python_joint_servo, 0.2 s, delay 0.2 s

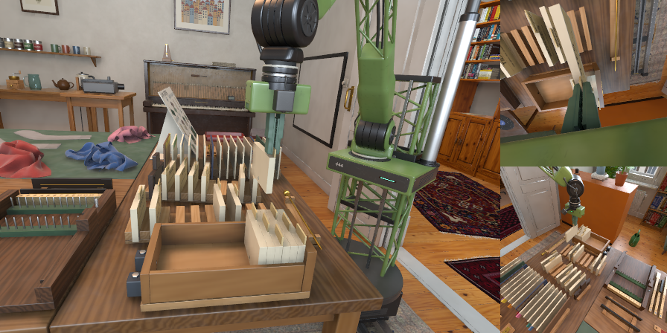R joints -10 34 96 0 50 -51, 853 142 199, 0 0 -100, -88 48 0, 2. Torso joints 577. Base. Camera 1241 492 346, -65 -69 -31, -74 67 7
arm.servo_j([-0.177, 0.594, 1.678, 0.001, 0.871, -0.890])
arm.gripper.move(0.002)
torso.move(0.577)
base.move(0.000, 0.000, 0.000)

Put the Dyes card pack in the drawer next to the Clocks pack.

arm.servo_j([-0.222, 0.706, 1.442, 0.001, 0.994, -0.820])
arm.gripper.move(0.000)
